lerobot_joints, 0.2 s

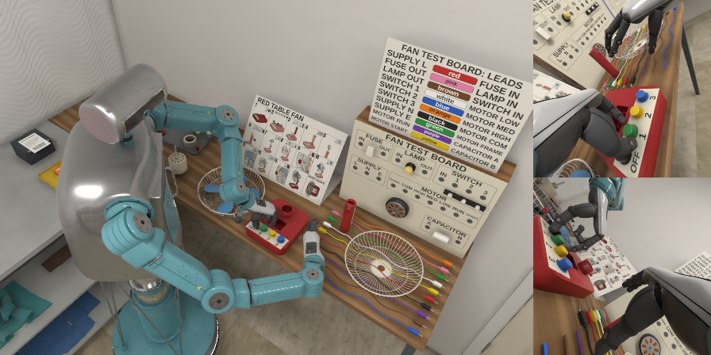R joints 42 14 -17 53 102 -66 -106, 594 -94 92, 40 59 -70, 1 76 65, 96, tips 15 -12 123, 21 106 124, 4 106 125. L joints 76 16 -104 106 29 -86 105, 440 21 57, 0 0 -100, -100 -9 0, 19, tips 15 -23 124, 15 -71 126, 6 -43 73. Torso joints 349. Base. Camera 265 -932 1281, 13 69 -71, 99 -16 2
{"right_j1.pos": 42.1, "right_j2.pos": 14.0, "right_j3.pos": -17.1, "right_j4.pos": 53.2, "right_j5.pos": 101.7, "right_j6.pos": -65.5, "right_j7.pos": -106.5, "right_grip.pos": 100, "right_thumb_x.pos": 15.1, "right_thumb_y.pos": -12.1, "right_thumb_z.pos": 123.1, "right_index_x.pos": 21.2, "right_index_y.pos": 105.7, "right_index_z.pos": 124.2, "right_middle_x.pos": 4.1, "right_middle_y.pos": 106.3, "right_middle_z.pos": 125.3, "left_j1.pos": 75.6, "left_j2.pos": 16.2, "left_j3.pos": -103.6, "left_j4.pos": 106.4, "left_j5.pos": 29.2, "left_j6.pos": -86.4, "left_j7.pos": 105.2, "left_grip.pos": 20, "left_thumb_x.pos": 15.1, "left_thumb_y.pos": -23.0, "left_thumb_z.pos": 124.3, "left_index_x.pos": 15.2, "left_index_y.pos": -71.3, "left_index_z.pos": 125.8, "left_middle_x.pos": 6.1, "left_middle_y.pos": -43.0, "left_middle_z.pos": 72.6, "t1.pos": 348.9, "forward.pos": 0.0, "left.pos": 0.0, "turn_left.pos": 0.0}

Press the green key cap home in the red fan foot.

{"right_j1.pos": 42.1, "right_j2.pos": 14.0, "right_j3.pos": -17.1, "right_j4.pos": 53.2, "right_j5.pos": 101.7, "right_j6.pos": -65.5, "right_j7.pos": -106.4, "right_grip.pos": 100, "right_thumb_x.pos": 15.0, "right_thumb_y.pos": -12.0, "right_thumb_z.pos": 123.1, "right_index_x.pos": 21.2, "right_index_y.pos": 105.6, "right_index_z.pos": 124.3, "right_middle_x.pos": 4.0, "right_middle_y.pos": 106.3, "right_middle_z.pos": 125.3, "left_j1.pos": 75.6, "left_j2.pos": 16.2, "left_j3.pos": -103.6, "left_j4.pos": 106.4, "left_j5.pos": 29.2, "left_j6.pos": -86.4, "left_j7.pos": 105.2, "left_grip.pos": 20, "left_thumb_x.pos": 15.3, "left_thumb_y.pos": -23.1, "left_thumb_z.pos": 124.3, "left_index_x.pos": 15.1, "left_index_y.pos": -70.7, "left_index_z.pos": 125.8, "left_middle_x.pos": 6.1, "left_middle_y.pos": -43.8, "left_middle_z.pos": 73.9, "t1.pos": 348.9, "forward.pos": 0.0, "left.pos": 0.0, "turn_left.pos": 0.0}
